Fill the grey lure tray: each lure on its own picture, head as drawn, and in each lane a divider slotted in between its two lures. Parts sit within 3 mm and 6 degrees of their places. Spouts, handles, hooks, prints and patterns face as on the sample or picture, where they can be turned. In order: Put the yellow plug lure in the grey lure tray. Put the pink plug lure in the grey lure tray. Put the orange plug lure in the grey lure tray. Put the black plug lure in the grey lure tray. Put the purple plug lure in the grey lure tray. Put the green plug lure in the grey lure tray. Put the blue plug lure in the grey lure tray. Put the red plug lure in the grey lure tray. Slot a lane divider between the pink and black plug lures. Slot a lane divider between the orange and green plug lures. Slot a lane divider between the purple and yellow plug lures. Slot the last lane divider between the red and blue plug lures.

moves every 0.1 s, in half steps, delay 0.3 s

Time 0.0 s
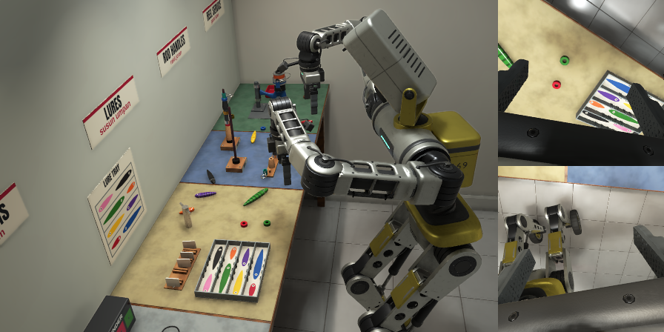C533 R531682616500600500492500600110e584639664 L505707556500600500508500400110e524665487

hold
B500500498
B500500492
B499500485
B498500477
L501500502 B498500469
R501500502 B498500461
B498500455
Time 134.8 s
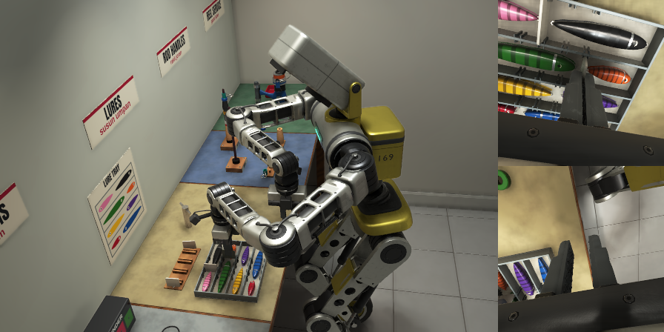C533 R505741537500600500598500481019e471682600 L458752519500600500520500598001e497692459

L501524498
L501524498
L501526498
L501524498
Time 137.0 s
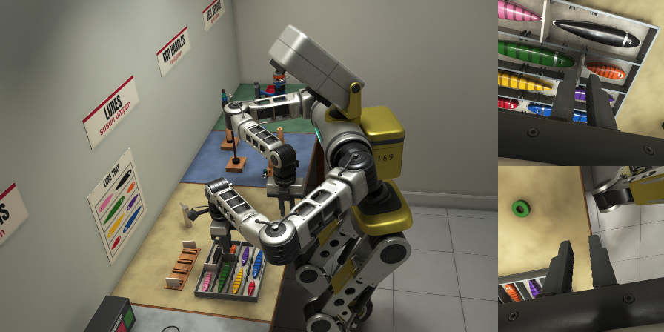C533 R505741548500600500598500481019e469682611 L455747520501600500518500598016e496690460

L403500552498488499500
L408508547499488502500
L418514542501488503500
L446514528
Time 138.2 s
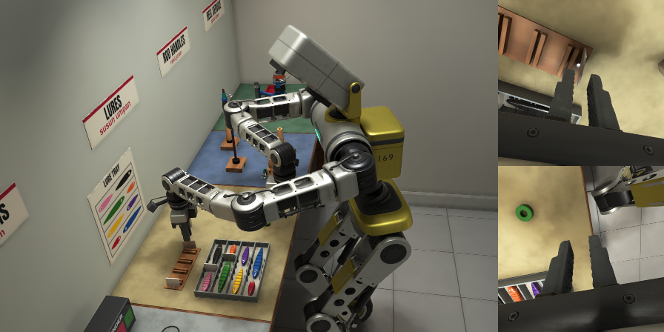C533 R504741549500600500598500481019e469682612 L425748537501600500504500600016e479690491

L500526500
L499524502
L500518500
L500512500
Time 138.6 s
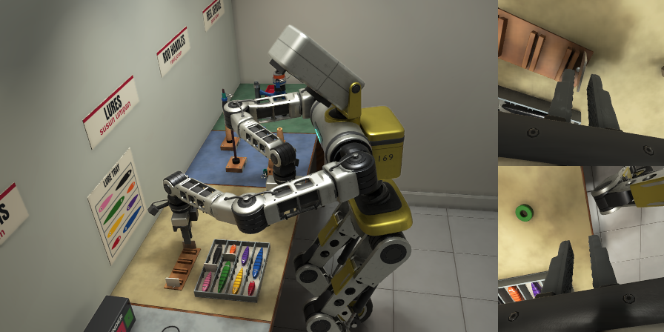C533 R504741549500600500598500481019e469682612 L425753537500600500503500600016e480692490

hold
hold
L500500500500500500484
hold
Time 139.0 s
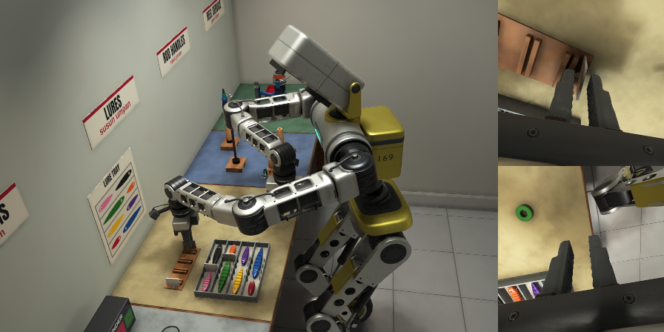C533 R504741549500600500598500481019e469682612 L425755537500600500503500600016e480694491

hold
hold
hold
hold
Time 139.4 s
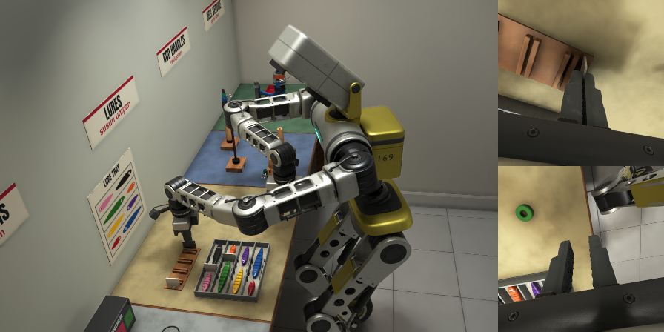C533 R504741549500600500598500481019e469682612 L425755537500600500503500600001e480694491

L500484500
L503466499
L510446495498502499500
L523438487498504499500
L551448468500506500500
L580466451500508500500
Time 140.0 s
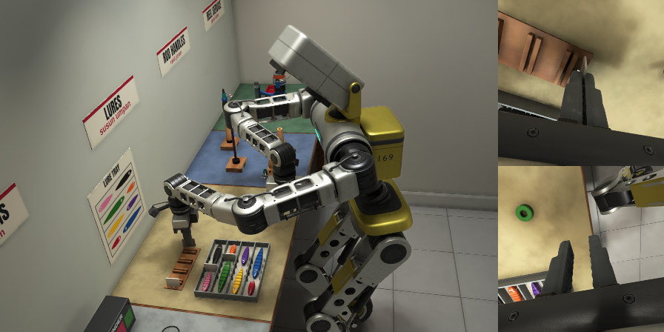C533 R504741549500600500598500481019e469682612 L426749536500600500503500600001e480690489

L596484439500510500500
L601494439501512498500
L601504439501512498500
L600512441501512498500
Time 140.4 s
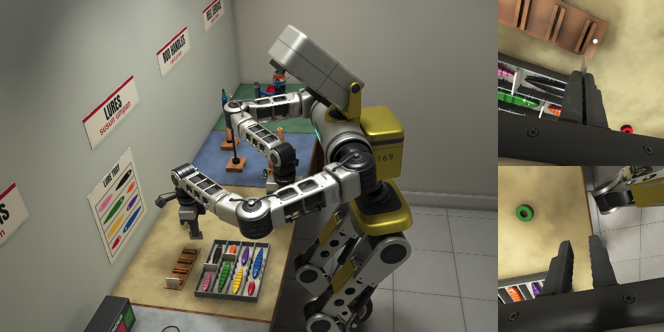C533 R504741549500600500598500481019e469682612 L440740527499600500509500600001e487687472

L592524444499510497500e568504430
L577534454499508497500e561506444
L547536472e538506468
L521528488501502498500
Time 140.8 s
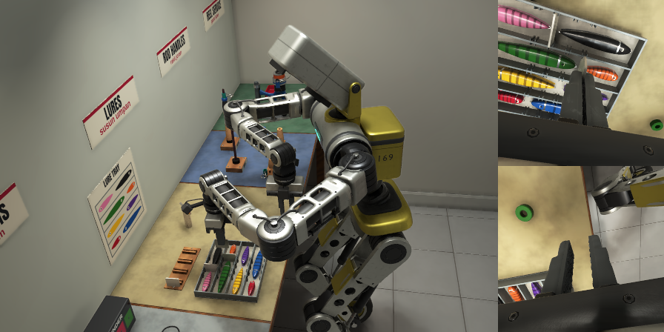C533 R504741549500600500598500481019e469682612 L461743515499600500517500598001e501688455

L505514497
hold
hold
L500502500
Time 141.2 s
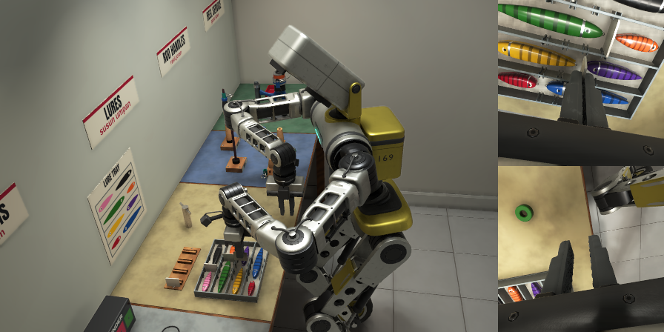C533 R504741549500600500598500481019e469682612 L467748511500600500520500598001e506689450

L500504500
L500508500
L498510499
L498512499
L500512500
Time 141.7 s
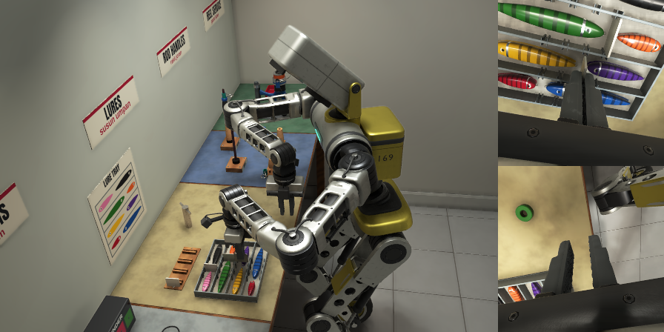C533 R504741549500600500598500481019e469682612 L467749511500600500520500598001e506690450

L500512500
L500512500
L501516498
L501518498
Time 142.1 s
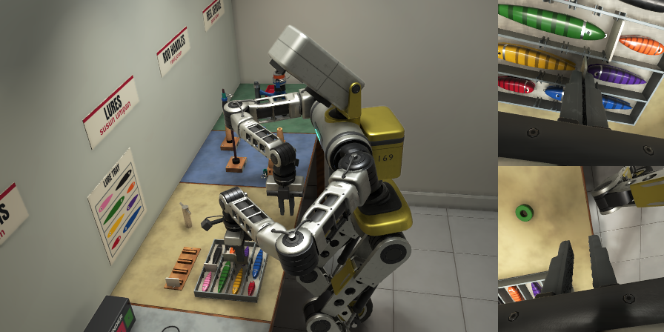C533 R504741549500600500598500481019e469682612 L467751511500600500520500598001e506691450

L501520498
L501522498
L501522498
L501522498
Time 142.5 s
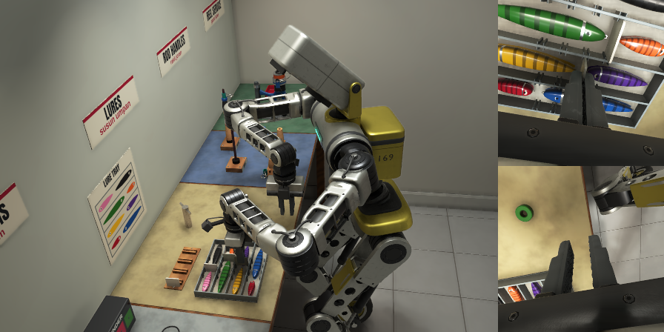C533 R505741549500600500598500481019e469682612 L467753511500600500520500598001e506691451

L501522498
L501524498
L501520498
L501520498
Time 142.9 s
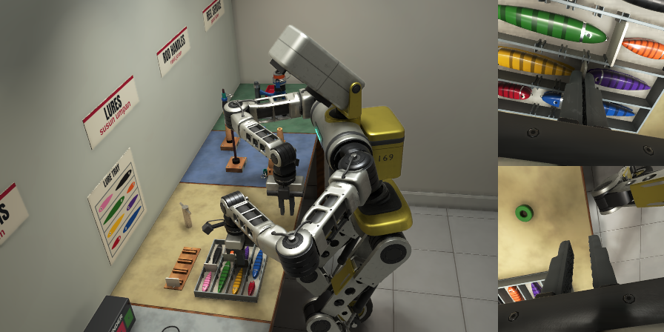C533 R505741549500600500598500481019e469682612 L467755511500600500520500598001e506692451

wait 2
L501512498
L501506498500502500512
L501504498
hold
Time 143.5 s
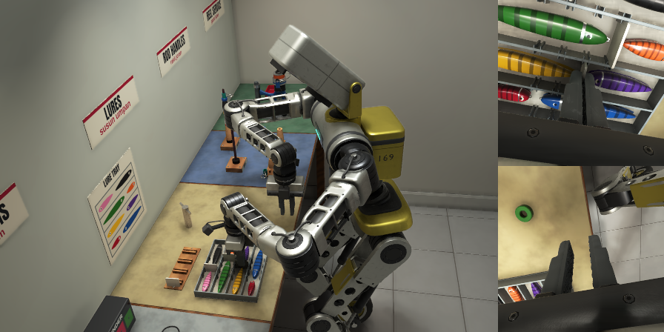C533 R505741549500600500598500481019e469682612 L467755511500600500520500598001e506692451

hold
L500496500
L500484500
L500470500
L500464500
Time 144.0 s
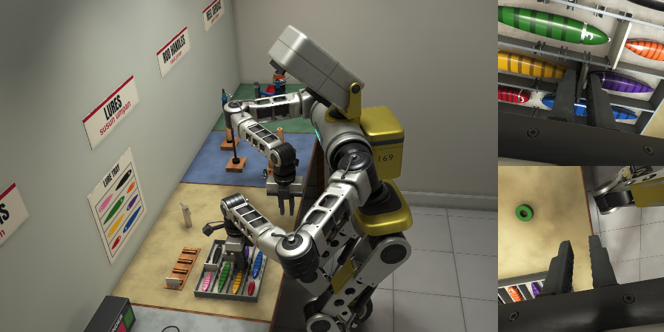C533 R504741549500600500598500481019e469682612 L467756511500600500521500598013e506693451

L496468499
L486474497
L468480494500498500503
L438484483
